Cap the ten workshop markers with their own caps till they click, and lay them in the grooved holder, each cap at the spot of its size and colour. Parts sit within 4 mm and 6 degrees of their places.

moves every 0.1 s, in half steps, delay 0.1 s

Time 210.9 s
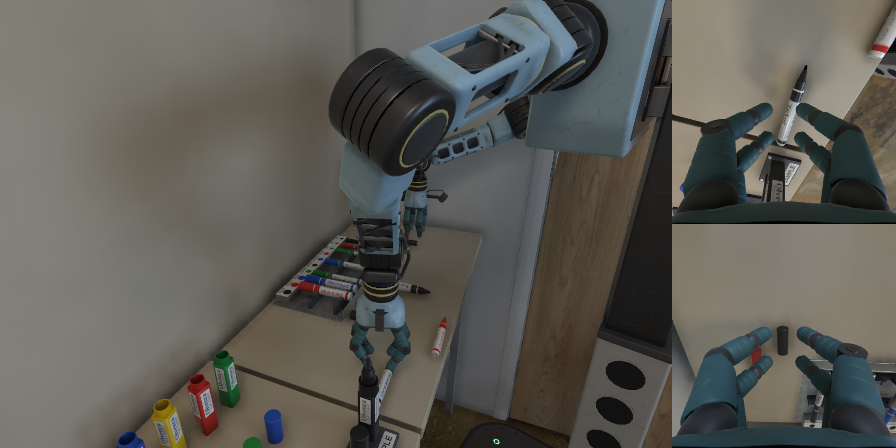C523 R556629536500600500464500407026t519479631i519521631m481521631r481479631e627546529 L516629395500600500598500481023t519520631i519481631m481480631r481520631e515514349

L505502482500530500500
hold
hold
hold
hold
hold
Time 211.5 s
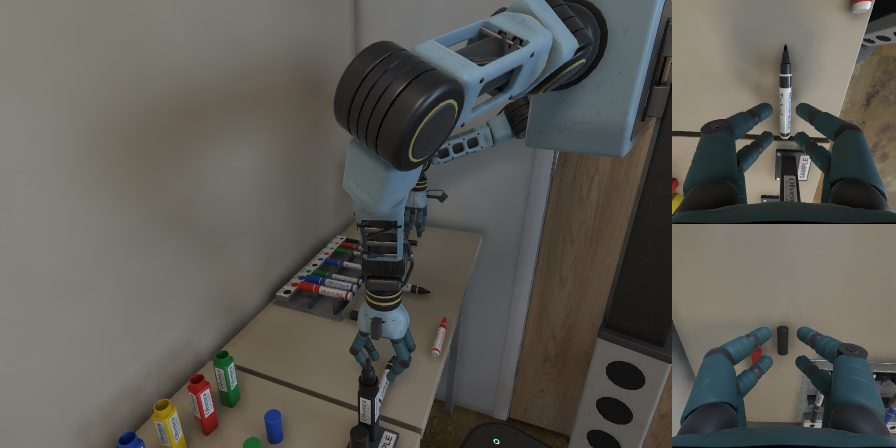C523 R556629536500600500464500407026t519479631i519521631m481521631r481479631e627546529 L517630391500600500593500463023t519520631i519481631m481480631r481520631e516512347

hold
L504500502
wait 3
R503508501 L503506501
R503518501 L504518499
R503540501 L504538499
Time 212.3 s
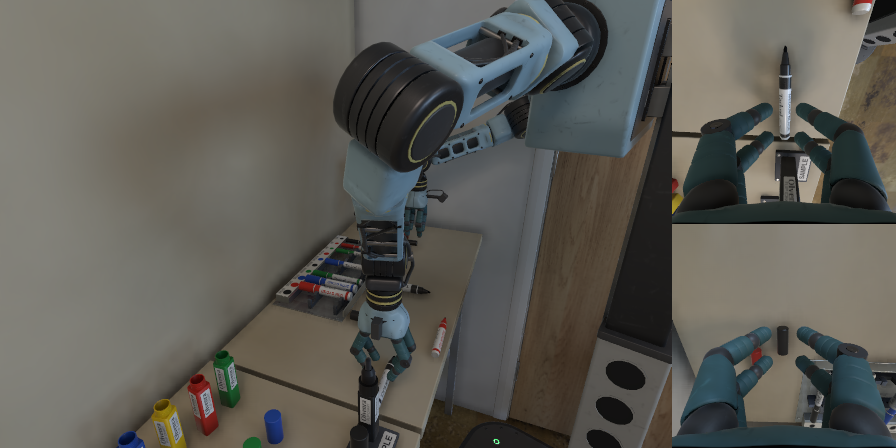C523 R555630536500600500464500407026t519479631i519521631m481521631r481479631e627546529 L517630392500600500593500463023t519520631i519481631m481480631r481520631e516513347

R503554501t500506500i500495500m500495500r500505500 L503554501
R504554499 L503554501e483534535
R504540499t500506500i500495500r500505500 L503542501t500494500i500504501m500506500r500495500
R502522499t500506500i500495500m500495500r500505500 L503522501
Rt500506500i500495500m500495500r500505500 Li500504500m500506499
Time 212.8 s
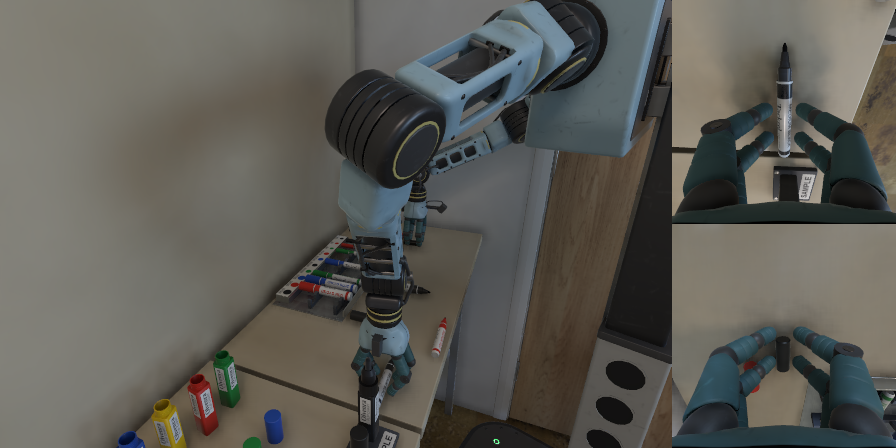C523 R556639536500600499464499407016t519485631i519517631m481517631r481483631e623548525 L517639392500600500593500463021t519519631i519481631m481481632r481519631e513518352

Rt500506500i500495500m500498500r500503500 Lt500494500i500505500m500506500r500495500
Rt500506500i500495500m500501500r500500499 Li500506500m500506500r500495500
R503502501t500506500i500495500 Lt500492497i500512496m500512496r500489496
Ri500495500 Lt500477486i500536477m500535477r500465478
Ri500495500 Lt500464472i500549453m500548452r500451454
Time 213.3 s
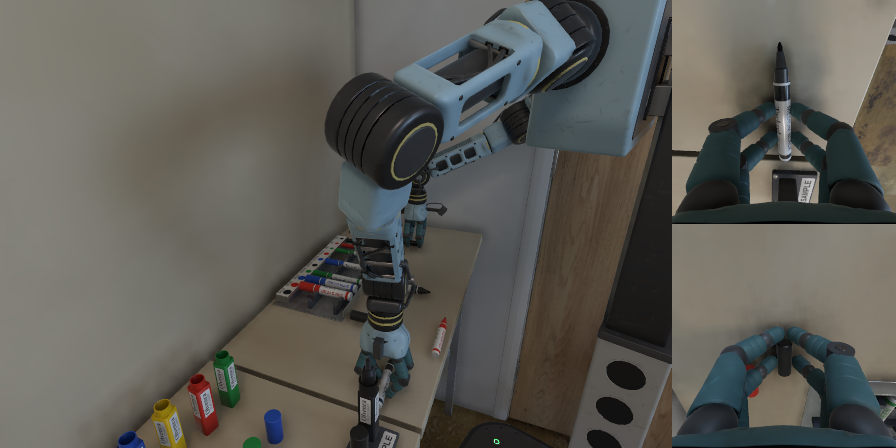C523 R556640536500600500465500407000t519494631i519510631m481517631r481485631e622549524 L518640392500600500593500463011t519513632i519485632m481487632r481515632e513519353

Rt500502499i500497499m500496499r500503500 Lt500462468i500551444m500550443r500450445
Rt500506497i500492496m500491497r500508498 Li500550445m500549444r500451446
Rt500509496i500488494m500486495r500512496 Lt500463470r500451447
Rt500509496i500487494m500486495r500513495 Lm500549445
Rt500508496m500487495r500512495
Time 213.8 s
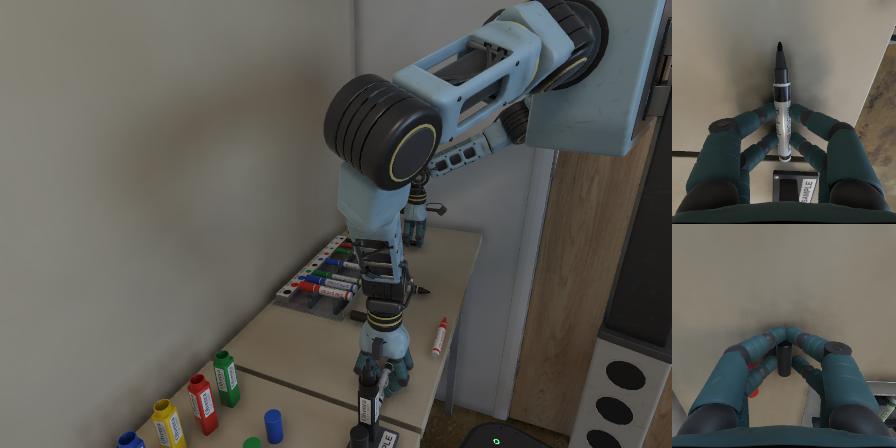C523 R556640536500600500464500407000t519496631i519508631m481515631r481486631e622549524 L517640392500600500593500463008t519511629i519487631m481488631r481512630e513519353

hold
Ri500488494
L503492501
L503478501
L501452502
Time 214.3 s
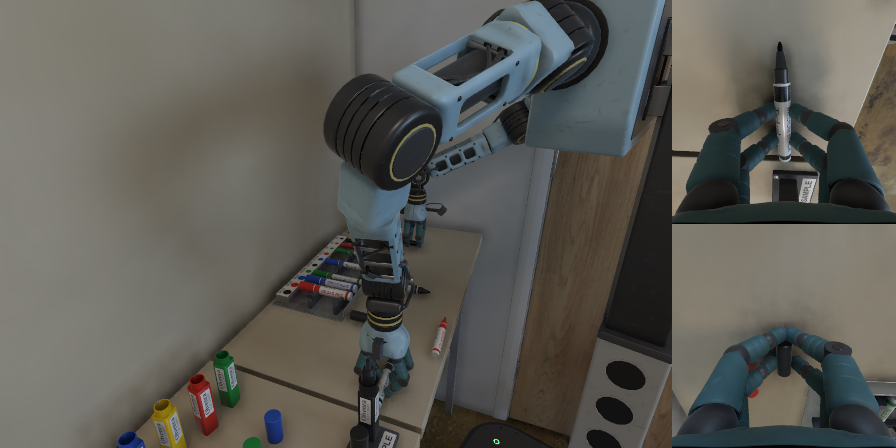C523 R556640536500600500465500407000t519497631i519508631m481514631r481486631e622549524 L518640392500600500593500463008t519511629i519487631m481488631r481512630e513519353

R503498501 L504432507500498500500
R503490501 L514434522499496503500
R503478501 L528448542500492507500
R503452501 L545470571499486513500
R502434496502494499500 L558484596499480517500
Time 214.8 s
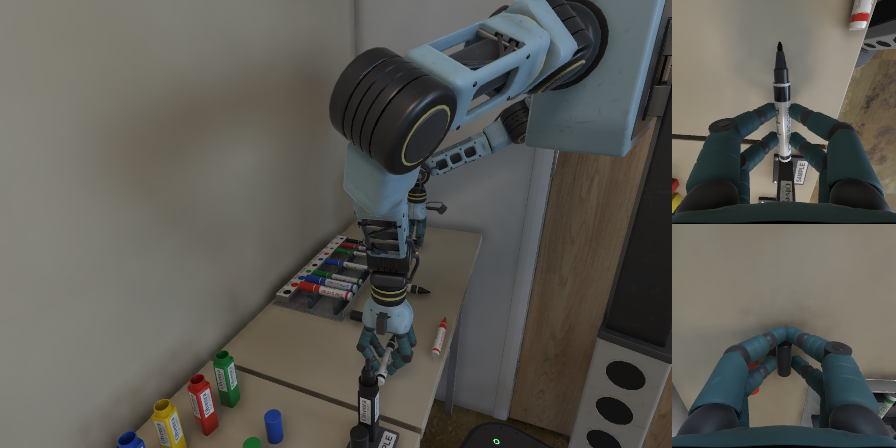C523 R556638536500600500464500407000t519497631i519508631m481514631r481486631e623548525 L520629395498600500594502466008t519511629i519487631m481488631r481512630e515513349

R502434489501478494500 L568494614500478519500t500464472m500549444
R499450477501454490500 L570496621502476521500
R495470460498422482500 L573496622502476521500e480592611
R494484447493396476500 L571496623502476521500
R491492436490380471500t500502499i500496498m500496499r500503499 L573498622503476522500
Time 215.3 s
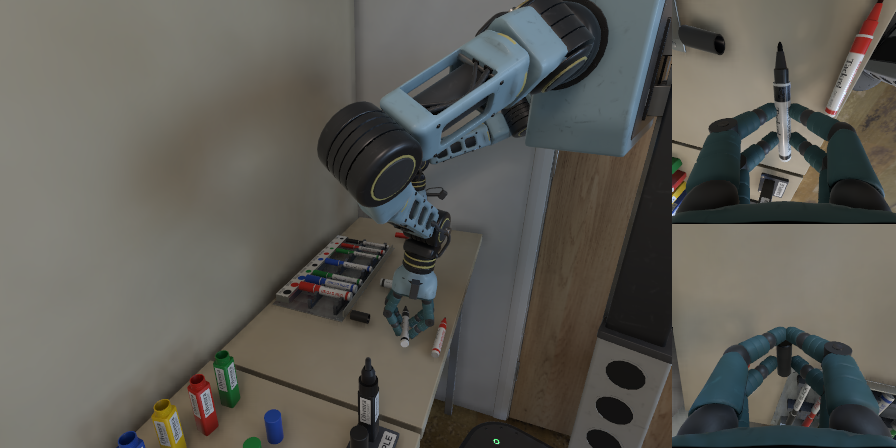C523 R555628532506600501492501400000t519497631i519508631m481514631r481486631e624545529 L532628418485599498597515481008t519511629i519487631m481488631r481512630e510527363

R492496433485372469500t500501499i500497498 L573498622503478522500
R491496432479370468500r500504499 L573496622504478521500
R493498431474370467500 L573496622504478521500
R493496428469372468500 L574496626506478520500e554556651
R493496423465374468500 L573498629507478522500e559532670
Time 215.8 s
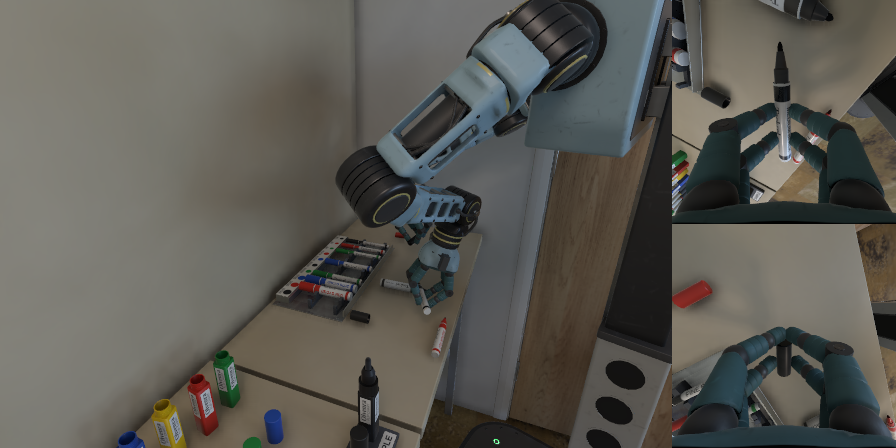C523 R554627519526596503571483432000t519496631i519509630m481515631r481485631e611543523 L546627443470595496595530497008t519511629i519487631m481488631r481512630e514546390

R495496417462380468500 L568498632506480520500e563504679
R497498416461392470500 L560496631508482519500e568486668
R499498429469420478500 L545494605506486513500e557478630
R500498450478448485500 L530494571506492508500e542482585
R503498472 L515496538e523488542
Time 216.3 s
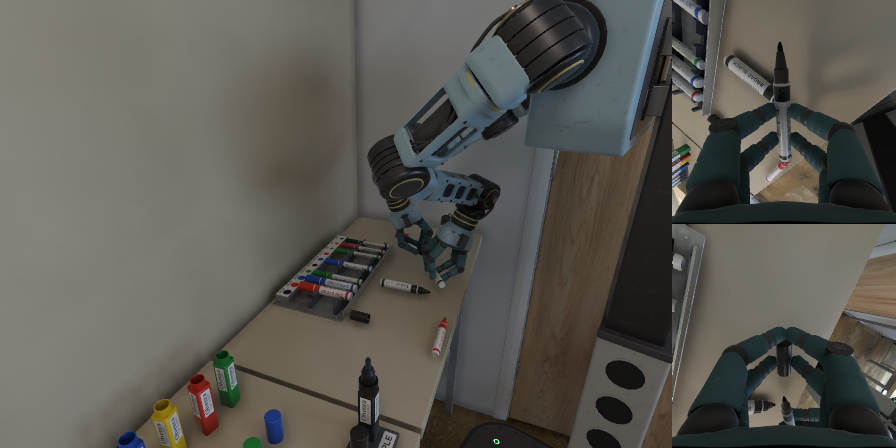C523 R553627503542590505590457504000t519496631i519509630m481515631r481485631e598542509 L557627468459591494590542510008t519511629i519487631m481488631r481512630e527548423

R503498486495490496500i500497499 Le509494518
hold
L502500499500500500500
hold
hold
R501498497 L500498500497502499500
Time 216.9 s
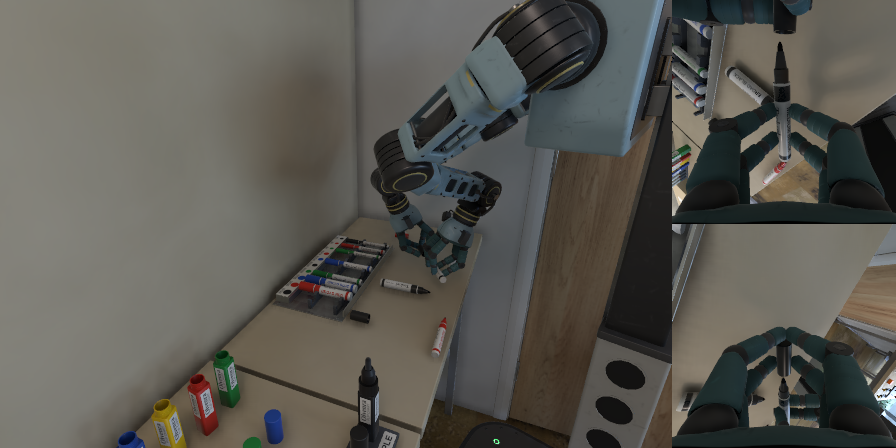C523 R553627501545589505589455512000t519496631i519509631m481515631r481485631e596542506 L558627471458590494590543511008t519511629i519487631m481488631r481512630e530546428

R501496494 L499496503497504499500
R501496487 L497496509496506501500
R502496482 L497498517
R505498478496502501500 L497498521
R506500477490504499500 L497498521
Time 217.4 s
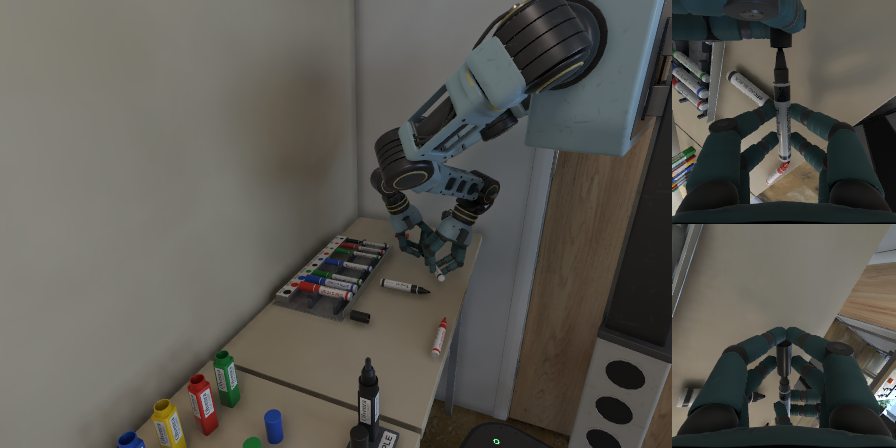C523 R553627499544589505589455512000t519496631i519509631m481515631r481485631e596542506 L558627473457590493590543508008t519511629i519487631m481488631r481512630e530546429

R506502480487506499500 L499498520t500464473i500550444m500549443
R506502484486508497500 L498498516
R505500482489506498500 L498500516
R506500480 L498498518
R505500478t500503499i500494498m500494498r500506498 L499498517
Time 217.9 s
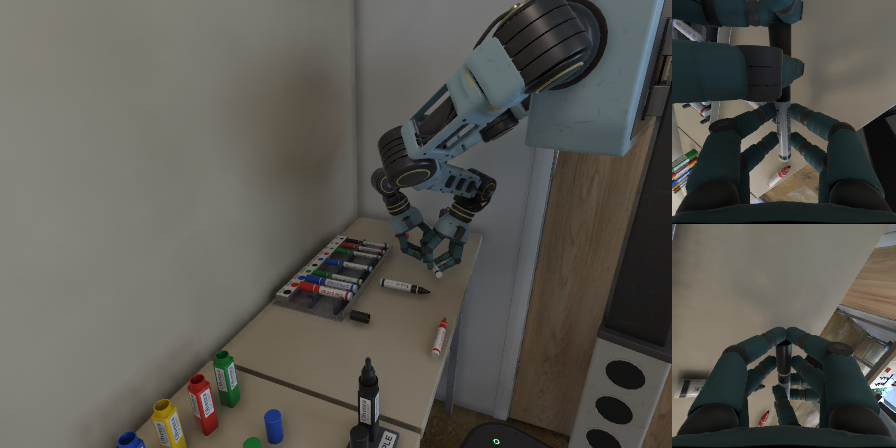C523 R554627496545589497589455511000t519496631i519509631m481515631r481485631e596542505 L557627477457590493590543508008t519511630i519487631m481488631r481512630e532545431

R505498478t499506497i500488495m500489496r500512496 L499498517
Rt498508497i500486494m500488495r500514495 Lt500463470i500550446m500549445
Rt498508496
R501498487 L500496507
R501498494t498508496 L500496500
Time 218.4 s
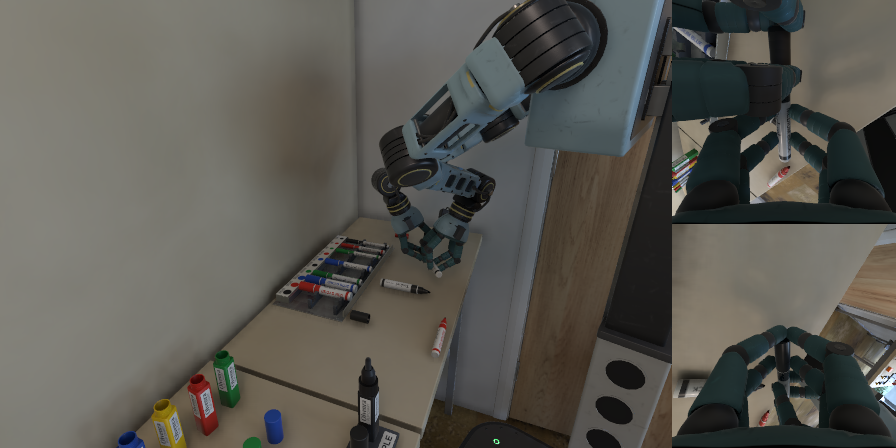C523 R554627495546589497589455511000t520496630i519510631m481513631r481484631e596543506 L557627477457590492590543508008t518511629i519487631m481488631r481512630e532545432

R499498503 L502496492
R498500508 L503498486
R499500510
L502500489
Ri500487494
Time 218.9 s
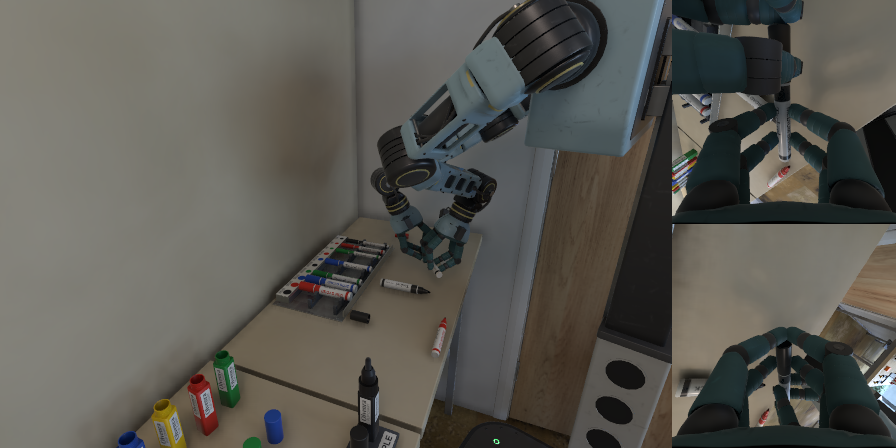C523 R553627496546589495589455512000t519497630i519509631m481514631r481486631e596542505 L557627476457590494590543508008t519511629i519487631m481488631r481512630e531545431

Rr500512495
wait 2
R500494514t500504498i500489495m500490496r500510496
R495488525t500495500i500499498m500497498r500503498
R487474535t500485501i500509500m500505500r500495500
R480462535t500482501i500514500m500507500r500493500
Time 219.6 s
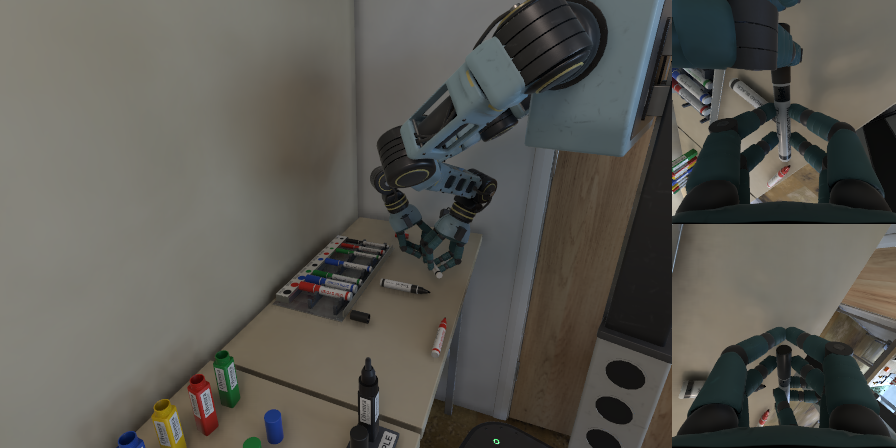C523 R553626498546589495589455512000t519494630i519508630m481515631r481485631e596542505 L557627476457590494590543508008t519511629i519487631m481488631r481512630e531545431

R482462527i500513501m500508500r500493500
R487470513m500505500
Rr500498500
hold
hold
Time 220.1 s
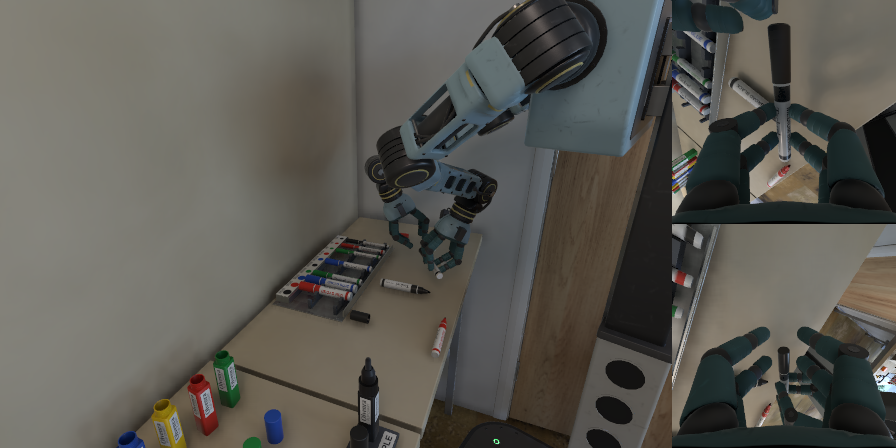C523 R549621503545589496589455512028t519478631i519522631m481522631r481478631e594539507 L557627475457590494590543508008t519511629i519487631m481488631r481512630e531545431

R502498499
hold
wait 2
L502498499
Re506510508 L502496499e494506499
R503496498e508518516 Le492512498
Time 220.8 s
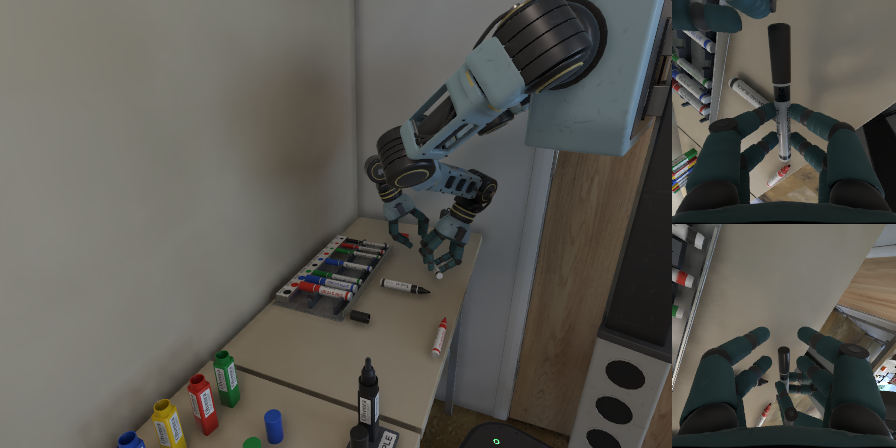C523 R549620503546589496589455512028t519478631i519522631m481522631r481478631e594538507 L557627475457590494590543508008t519511629i519487631m481488631r481512630e531545431

Re511526524 Le487520499
R502496499e510528527 Le486524500
Re510532529 Le484528501
R502498499e510536529 Le482532502
Re509536528 Le482532502
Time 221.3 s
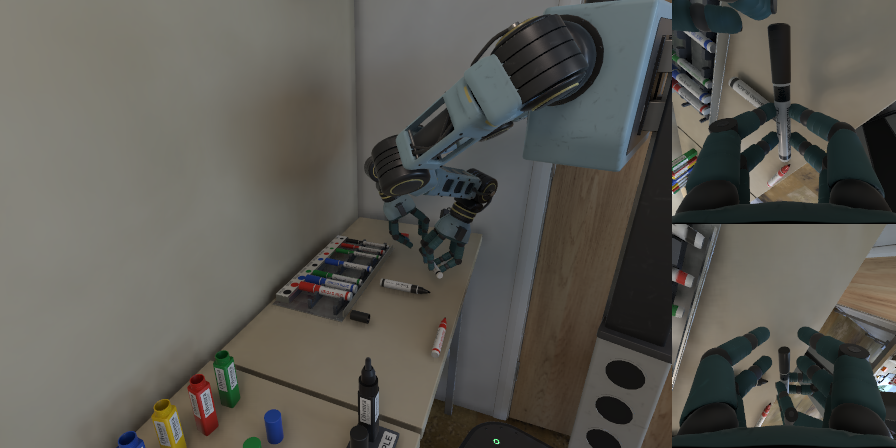C523 R549620503545589496589455512028t519478631i519522631m481522631r481478631e596543511 L557626475458590494590543508008t519511629i519487631m481488631r481512630e529549430

Re507536524 Le485532503
Re505532518 L502500499e487530502
R502500499e503528515 Le489526502
Re503522508
hold
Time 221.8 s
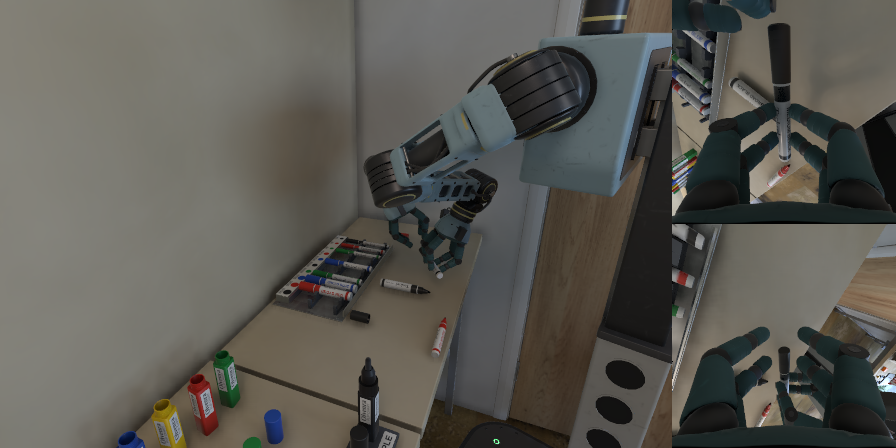C523 R549620503545589496589456512028t519478631i519522631m481522631r481478631e597550517 L557627475457590494590543508008t519511629i519487631m481488631r481512630e526556431

hold
hold
hold
R502500503504506502500t500502500i500497500m500498500r500503500
R504498514509518503500t500505498i500492498m500493498r500508498
R504498536521542510500t500502500i500497500m500498500r500503500 L497500499500498500500
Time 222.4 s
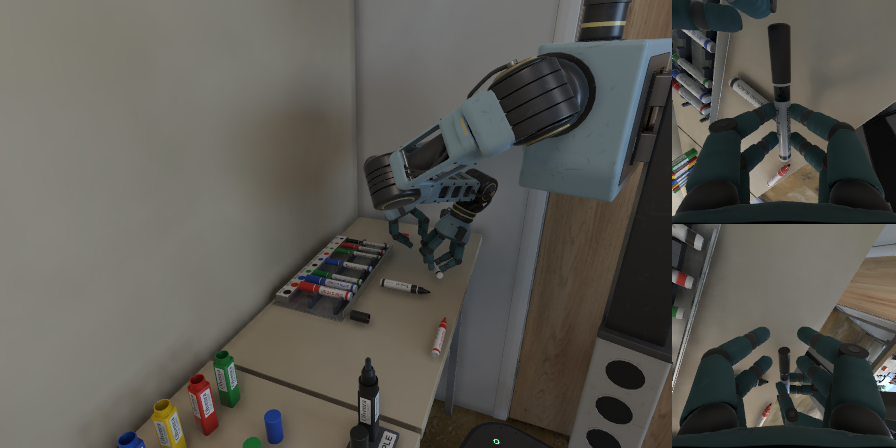C523 R549620503545589496589456510026t519479631i519521631m481522631r481479631e598552517 L557626475457590494590543508008t519511629i519487631m481488631r481512630e525557431

R505496559533570514500t500499500i500501500m500500501r500499500 L488500500502494496500e487488499
R505498580542594520500t500498501 L456502510511478491500e465478483
R507500594544612524500 L418502518520458482500e444474458
R507506598543620525500 L369502531527434472500
R507512601540626524500 L334502535532414465500
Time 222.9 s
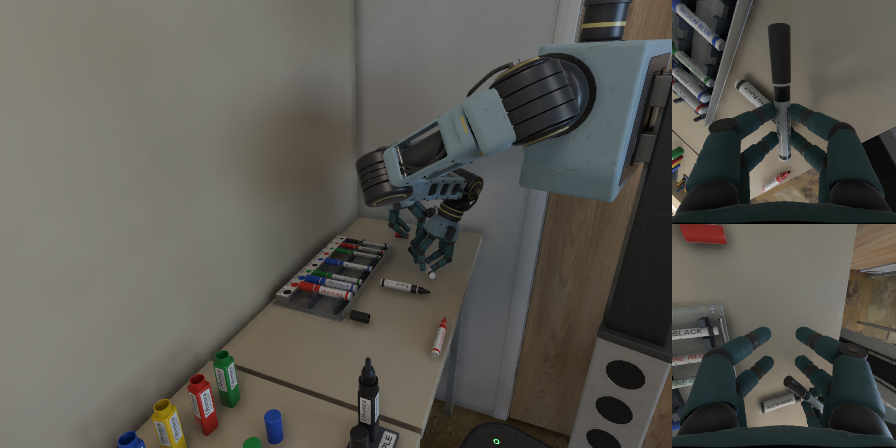C523 R550620517532595497582471452025t519479631i519520631m481521631r481480631e605552526 L550627477464593493590537523008t519511629i519487631m481488631r481512630e521555429

R507518601534628526500 L308502540531402460500
R507522601529630526500 L304502541529398460500
R508530600525630527500 L322502536522406464500
R509532597519626526500 L355504531513422470500
R508532585513610523500 L403514521508448480500
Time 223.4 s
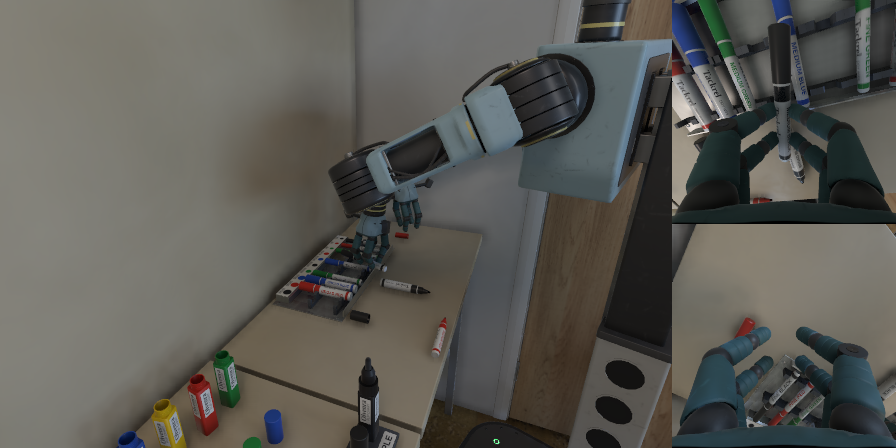C523 R550625538512599498513497401025t519479631i519520631m481521631r481480631e618554533 L514628485494600497560506579008t519511629i519487631m481488631r481512630e510551414

R507528569509588521500 L446526512505470489500
R505518544504558514500 L477540505
R504510521503532508500 L491548501t500470480i500544463m500544462r500457464
L497540499t500489494i500519491m500518491r500482491
L499528498t500501500i500499500m500499500r500501500
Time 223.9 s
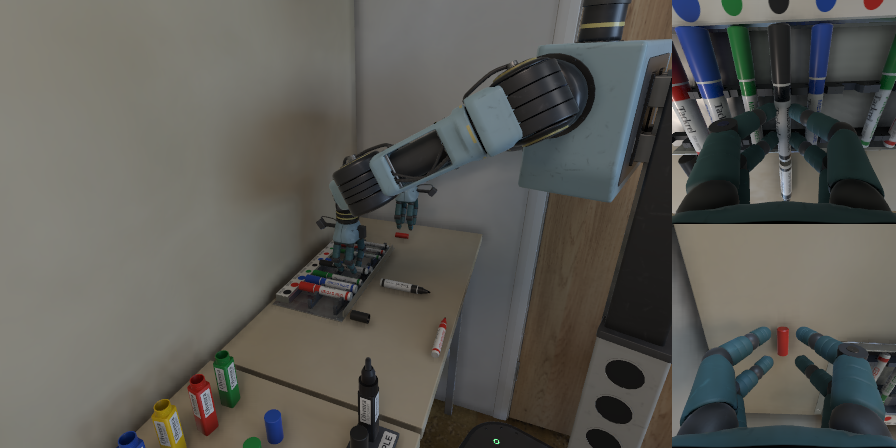C523 R551630549500600500464500407025t519479631i519520631m481521631r481480631e624556534 L504634488501600499545500589008t519511630i519486631m481488631r481513630e512553416

L499514498t500503500i500497500m500497500r500503500
L502506499t500504500i500495500m500496500r500505500
Lt500506500i500495499m500493499r500506500
Lt500507501i500496500m500494500
Lt500504501i500498500m500496500
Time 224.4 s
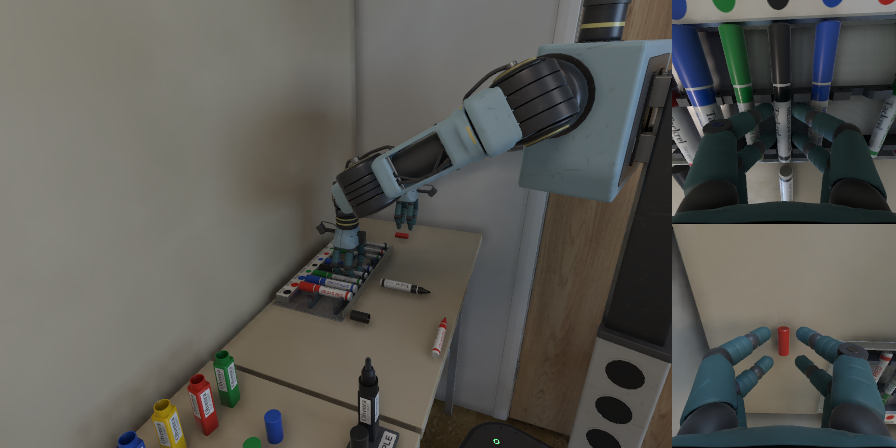C523 R551630549500600500463500407025t519479631i519520631m481521631r481480631e624556534 L503637488501600499545500589020t519517630i519481631m481482631r481519630e514554418

Lt500503501
hold
Lt500503502m500497501r500501501
R502502499 L502492499t500504502
R502510499 L502480499m500496501
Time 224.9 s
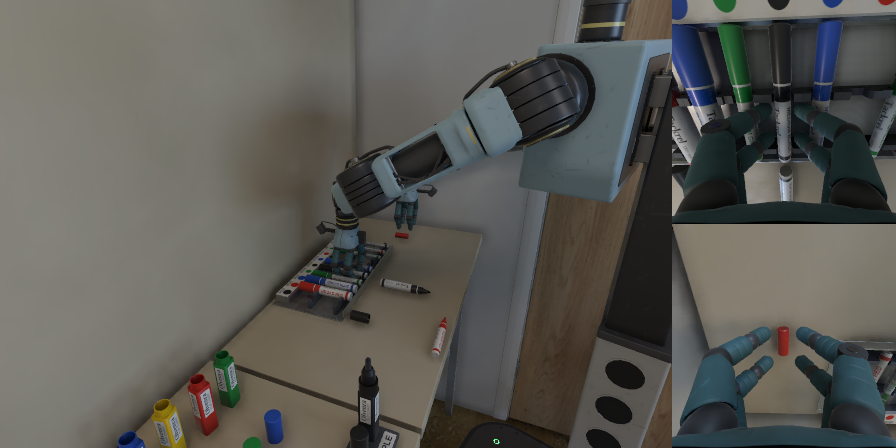C523 R551630549500600500463500407025t519479631i519520631m481521631r481480631e624556534 L503637488501600499545500589022t519518631i519480631m481481631r481520631e514554418

R502528499 L502458499m500497501r500500501
R502548499 L502436496m500499500r500499500
R503556498t500505500i500496500m500494499r500504500 L511432481500488500500t500499499m500501499
R502548496 L529444457500470500500t500498499
R501530497t500505500m500494500r500504500 L555466420499444498500m500501500
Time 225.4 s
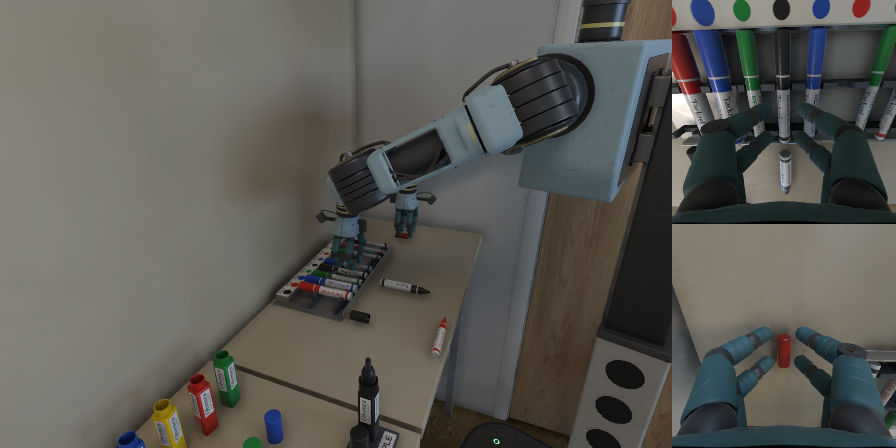C523 R551637549500600500463500407022t519481631i519519631m481518631r481481631e622558532 L504628487500600500543500590025t519521632i519480631m481479631r481520631e510551415

R501514497t500505500i500496500m500495500r500504500 L581480382499418498500
Rt500505500i500496500m500496500r500504500 L601488352499398498500
Rt500505500i500496500m500501500r500499500 L613496337497386499500
Rt500505500i500496500 L619502331497380499500
Rt500505500i500496500 L619510331497378499500
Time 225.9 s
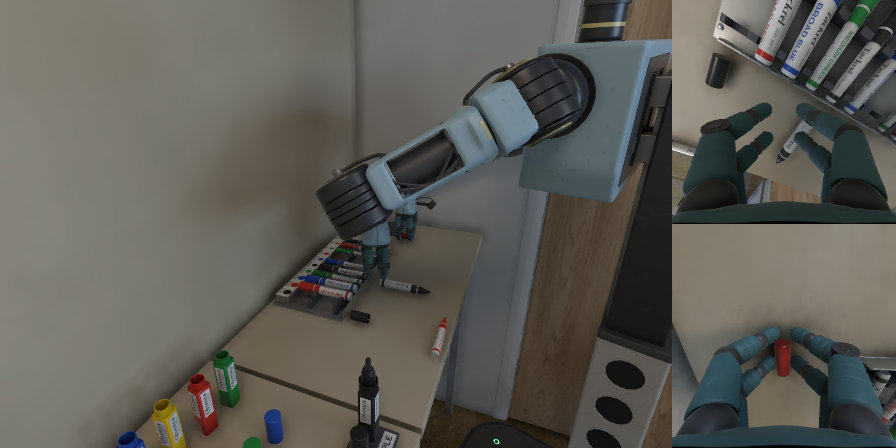C523 R551640549500600500463500407009t519489631i519513631m481515631r481483631e621559530 L521624462500600500483500599024t519520631i519480631m481480631r481520631e506552392

Rt500505500i500496500 L620516333499378498500
Rt500505500i500496500 L618522334499380498500
Ri500496500 L607524350499394498500
Ri500496500 L587522378499414498500
Ri500495500 L560516417499440498500
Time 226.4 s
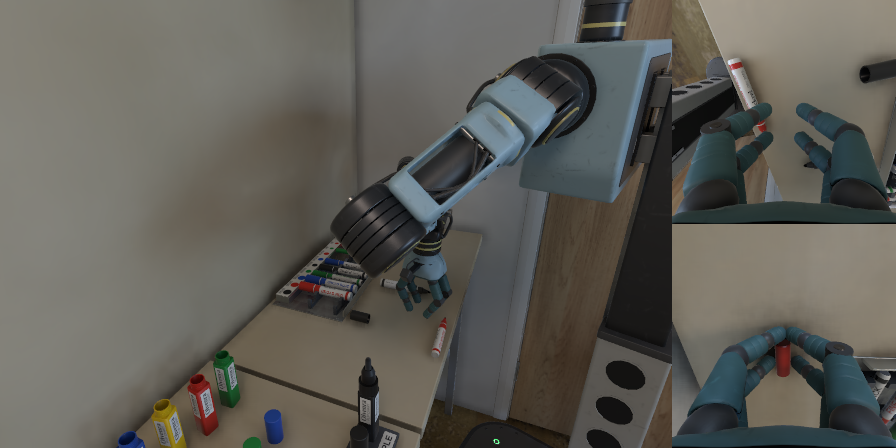C523 R551640549500600500463500407000t519495631i519509631m481515631r481482631e621559530 L544628430499600501417499556024t519520631i519480631m481480631r481520631e513552365

Rt500502499i500497499m500497499r500503499 L534510454499466498500
Rt500506497i500493496m500492497r500508497
Rt500509496i500488494m500487496r500513496
Rt500509496i500487494m500487496r500513496
Rm500488496
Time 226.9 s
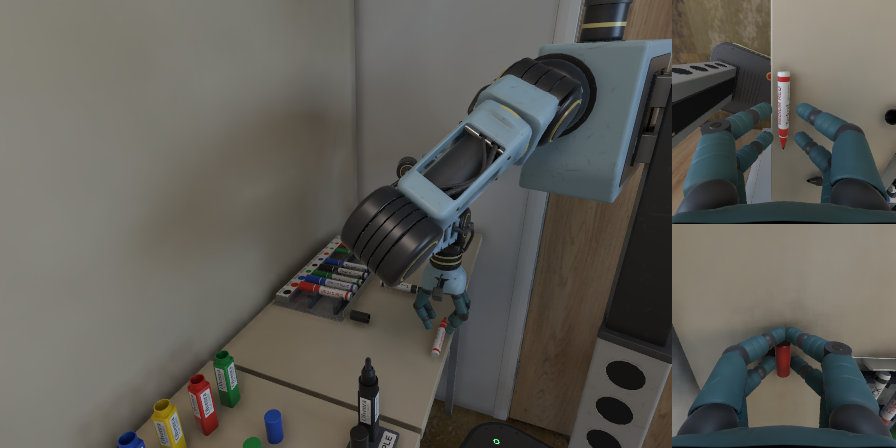C523 R551640549500600500463500407000t519496631i519507631m481513630r481484630e620559530 L550629422500600500407500538024t519520631i519480631m481480631r481520631e516550358

hold
hold
R503490501 L502508499
R503478501 L502518499
R502452499 L503540498
R501432497501498502500 L503556498
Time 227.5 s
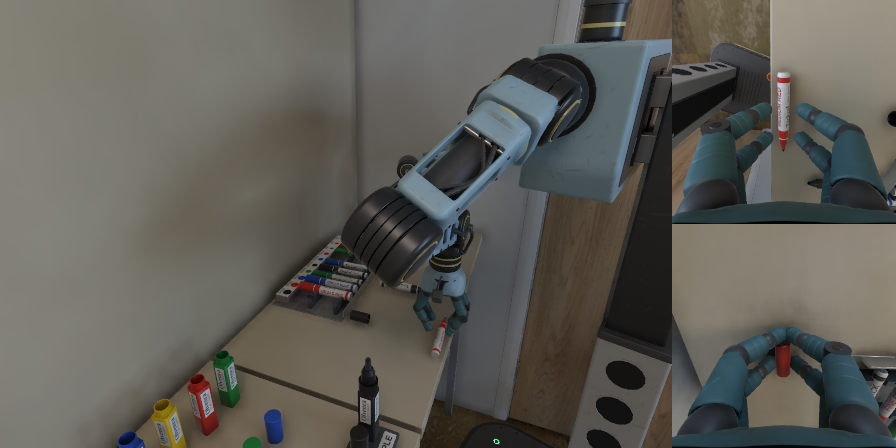C523 R551638549500600500463500407000t519496631i519507631m481513631r481484631e621559531 L550631422500600500407500538024t519520631i519480631m481480631r481520631e516551358

R496432491500488500500 L504556499
R491446479500476500500 L502542499t500495500i500505500m500505500r500494500
R482468466498458501500 L502522499500500500500
R478482455498444501500 L502510499t500495500m500505500
R473490448499434503500t500503499i500496498m500497499r500503499 Lt500495500i500505500m500505500r500494500
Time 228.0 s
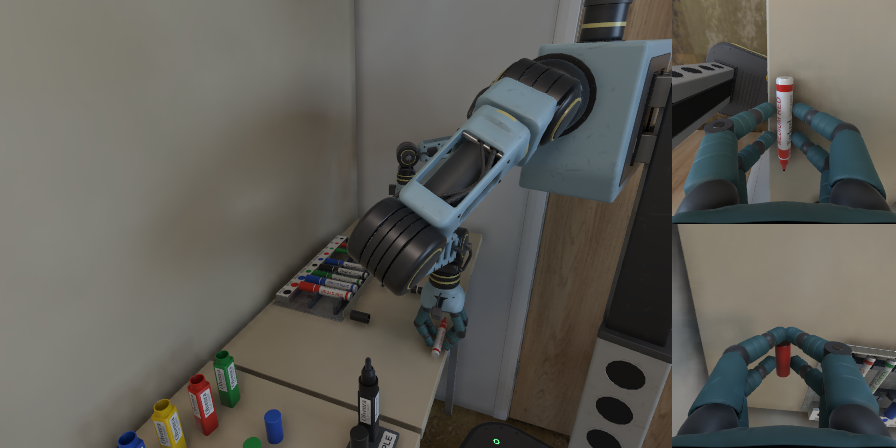C523 R549628546500600500477500403000t519496631i519507631m481513631r481484631e623556534 L550640422500600500407500538016t519516631i519483631m481484631r481516631e518554359

R471492442501430502500t500502499i500497498 Lt500495500i500505500m500505500
R470492443501428502500 Lt500499500i500501500m500502500r500498500
R470492443501428502500 Lt500483492i500525487m500526486r500474486
R470492443499428503500t500502499 Lt500469479i500544465m500544464r500456464
R471494445499428503500 L502500499t500461468i500551445m500551444r500449444
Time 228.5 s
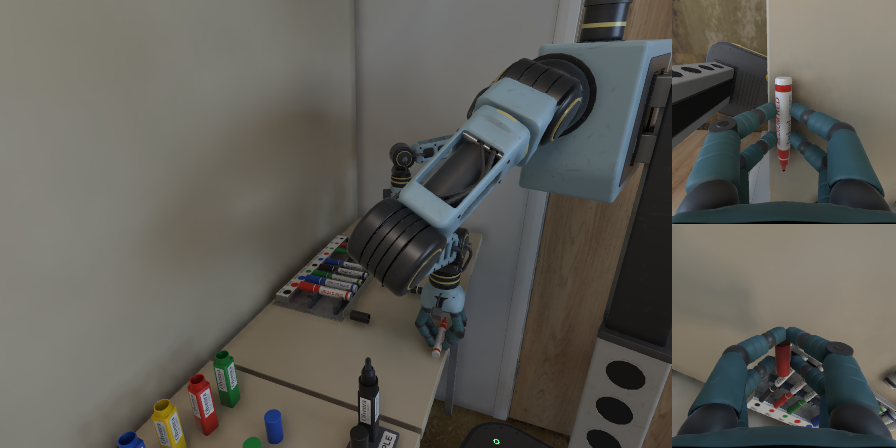C523 R543626535498600500526501403000t519496631i519509631m481514631r481484631e619555533 L550640422500600500407500538010t519512631i519486631m481487631r481513631e518555359

R470494443499428503500 L502492499m500550445
R471494445502428503500 L500478500t500464470r500451446
R470492443502428503500 L500452500t500464471
R473494444502428503500 L498432504499498498500
R471492442502428503500t500502499 L490432518501490490500
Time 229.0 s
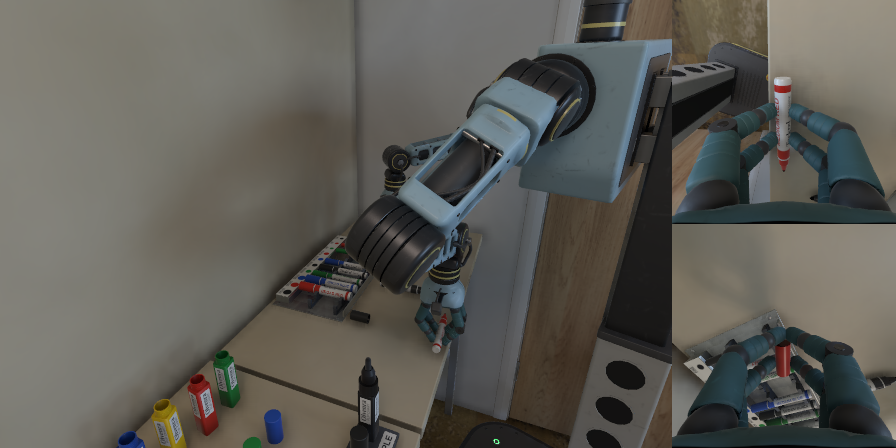C523 R536625523497600500570502429000t519496631i519508630m481514631r481484631e613554530 L550636422500600500407500538008t519511629i519487630m481487631r481512630e518553359

R473494444502430503500i500497499 L479444538501480480500
R471492445502430503500 L462462566502466467500
R470494443502430503500 L447474590502456456500
R471492438502428503500 L437480611499448448500e475510557
R473494429504428502500 L433482628496446443500
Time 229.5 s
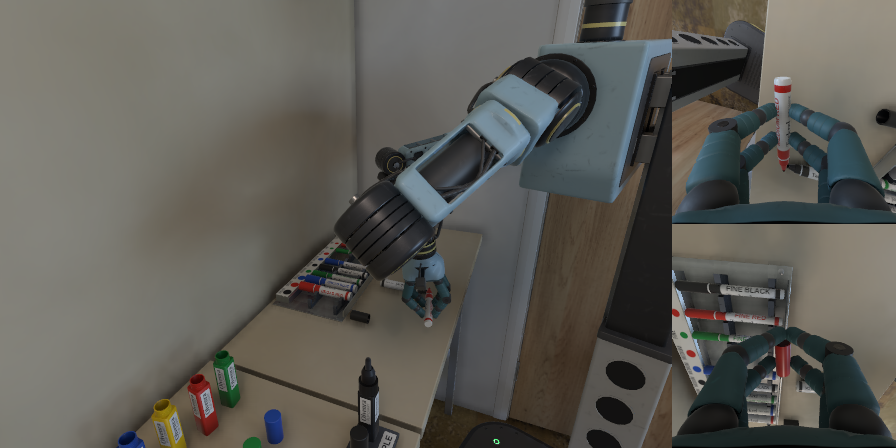C523 R530624512495600499596505471000t519496631i519509631m481514631r481484631e607553526 L544627432519598502404518519008t519511629i519487630m481487631r481512630e514550360

R480494415504432502500 L433482642494448444500
R486494406504440502500 L438482646492454448500
R492494419501454502500 L452486620494466461500
R498496442501470502500 L471490584495478474500
R501496468 L488496544
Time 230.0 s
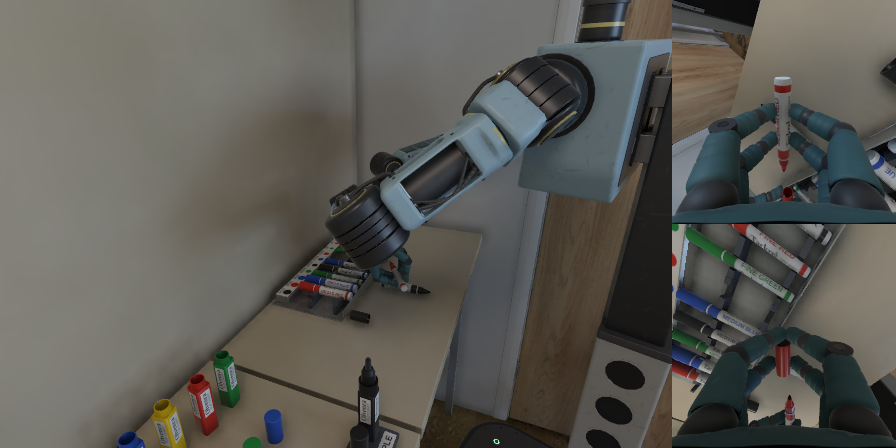C523 R526623495494600500599506514000t519496631i519509631m481514631r481484631e600552521 L531624459551586509415551488008t519511629i519487630m481487631r481512630e511557379

L498498518499496496500
hold
hold
hold
hold
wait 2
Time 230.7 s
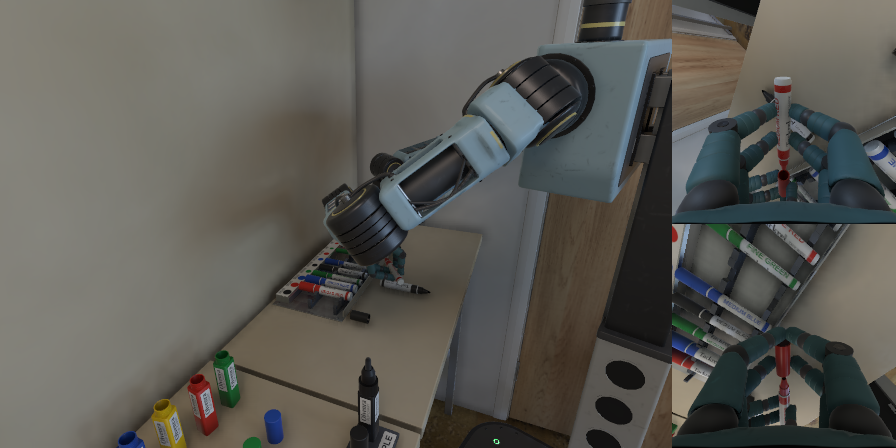C523 R525623493494600499598506518000t519496631i519509631m481514631r481484631e599552519 L530623463553584510417554485008t519511629i519487630m481487631r481512630e511558384

hold
R503500501 Lt500464473i500550445
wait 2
R504500499
R505500497 L502500503503500501500
R506500491 L501500509
R507500486 L500500514
R507500481494498499500 L499500520
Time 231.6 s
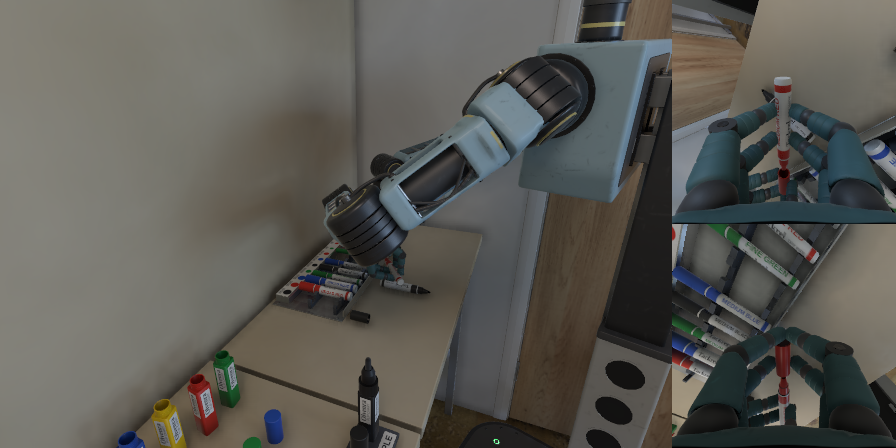C523 R526623492494600499598506518000t519496631i519509631m481514631r481484631e599552519 L530623464553584510417554486008t519511629i519487630m481487631r481512630e511558384

R507500481489498498500 L497498521
R505500482484498498500 L499498520
R505502485484500498500 L499498517
R506502484489500498500 L499498517
R507500481 L499498520
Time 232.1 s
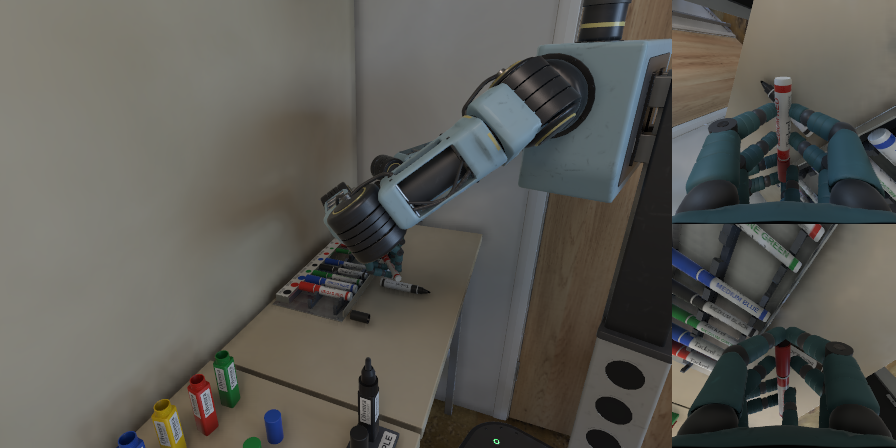C523 R526624488495600492598506518000t519496631i519509631m481514631r481484631e600553519 L529624468553584510417554486008t519511629i519487630m481487631r481512630e511559388

R507498481 L498498518
R506498480t499505497i500492496m500492497r500509497 L499498517
Rt499508496i500487494m500488495r500513495 Lt500464470i500549446
hold
R504498488 L502496506
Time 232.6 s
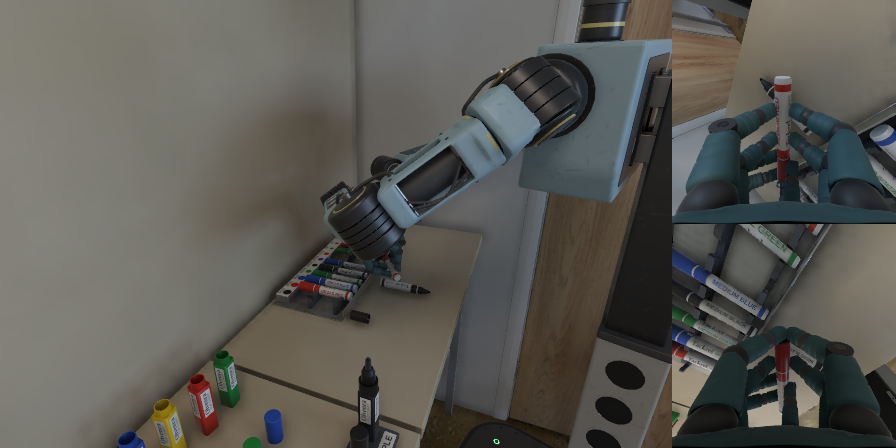C523 R527624488496600491598506517000t520496630i519509631m481513630r481484631e600554519 L529624469554584509417554486008t519511629i519487630m481487631r481511630e511559390

R502498496 L502496499
R501498504 L504496492
R499498510 L506498487
R500498512t499508497i500487495
Rt499507497i500488495m500490496r500511496
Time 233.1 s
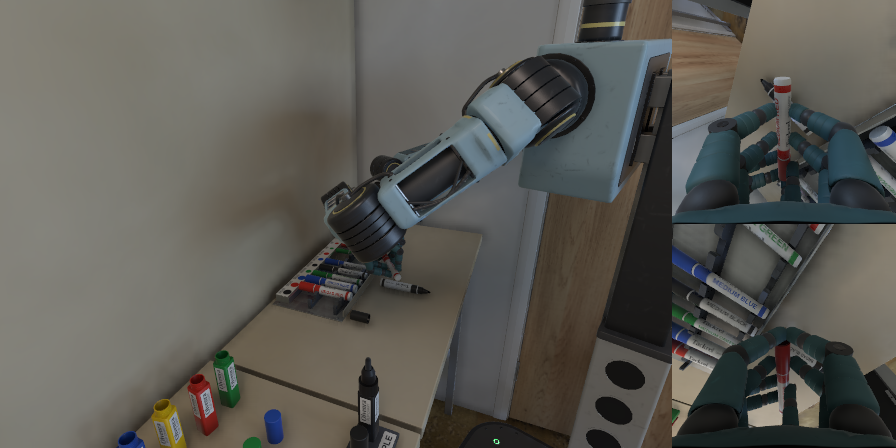C523 R527624488496599490598506518000t519497630i519508630m481513630r481484631e600554519 L529623468553584511417554486008t519511629i519487630m481487631r481512630e511559389

Rt500508497i500487495m500489496r500512496 L503498493
Ri500487494m500489495
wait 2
R501494516t500505497i500489495m500491496r500511496
R499486527t500496499i500499498m500498499r500504498
R499470539t500485500i500510500m500506500r500497500
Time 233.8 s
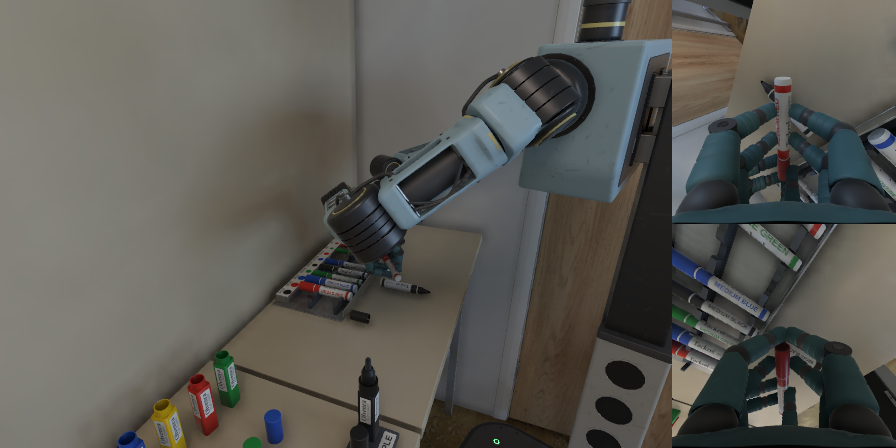C523 R526623489496599490598506518000t519496631i519508631m481513630r481484631e600554519 L529623467553584511417554486008t519511629i519487630m481487631r481511630e511559388

R500456543t500482501i500515501m500509501r500494501 L502498499498498501500
R509458549t500486501i500513501m500509501r500493501 L495490515494490506500
R521468561r500496500 L488480537485476514500
R540482593r500498500 L472476574474450526500
R554492622m500501500 L459480608465426538500
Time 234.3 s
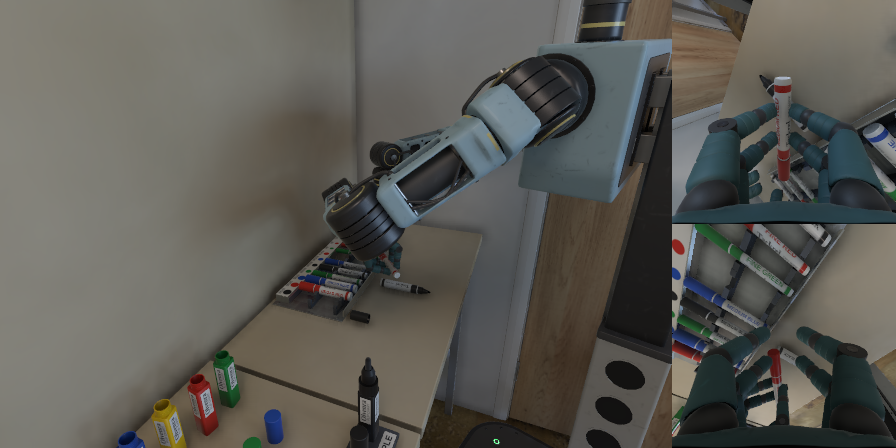C523 R527617499496599490598506518027t519478631i519521631m481521631r481478631e602550524 L527622470549587511416550477008t519511629i519487630m481487631r481512630e511558389

R556496628 L447494638461404547500
R550498613 L444512647465394549500
R534498573 L446532636474398548500
R520498537 L454546612485414543500
L467550574492440532500
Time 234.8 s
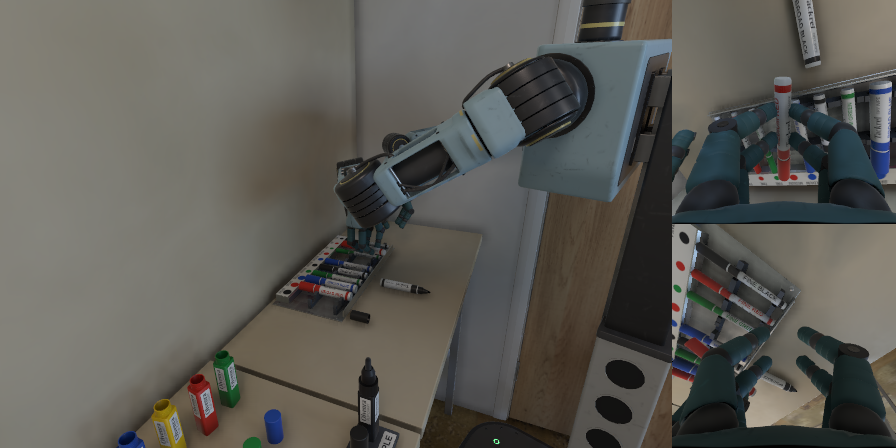C523 R536616521495599490598506518028t519478631i519522631m481522631r481478631e614548534 L516624496515599508441515421008t519511629i519487630m481487631r481512630e513556414

L480550539499466520500
L489552517
L493552504t500471480i500544463m500544463r500457463
L496544501t500489495i500518491m500518491r500482491
L497530499t500501500i500499500m500499500r500501500
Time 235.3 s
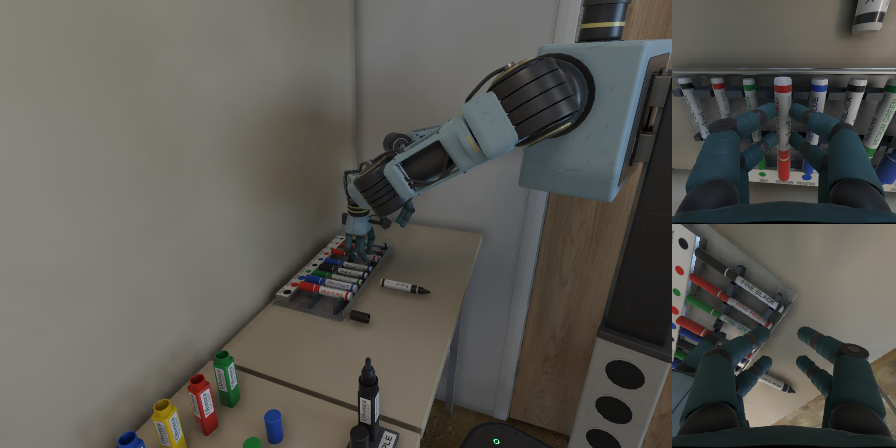C523 R537616522496599490598506518028t519478631i519522631m481522631r481478631e615548535 L512635504502600507457508410008t519511629i519487630m481487631r481512630e522557427

Lt500503500i500497500m500497500r500503500
Lt500504500i500496500m500496500r500504500
hold
Lt500502500
L501500497t500502500r500502500
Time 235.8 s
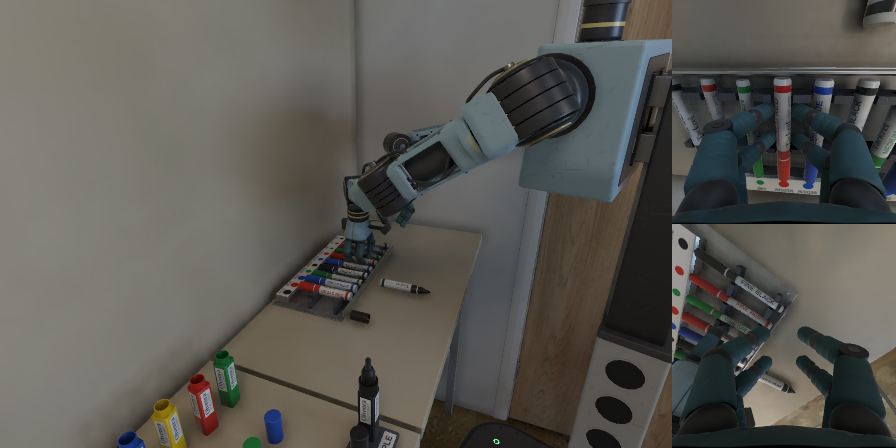C523 R537616522496599490598506518028t519478631i519522631m481522631r481478631e615548535 L511637504502600508457508410017t519515629i519482631m481482631r481516630e523558428

hold
Lr500502500
Lt500502501
hold
Lt500503501
R499498496 Lr500502501
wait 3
Ri500501500m500501500r500499500 L499486496r500502500
R501500497 L500470493t500507501i500496500m500495500r500507500
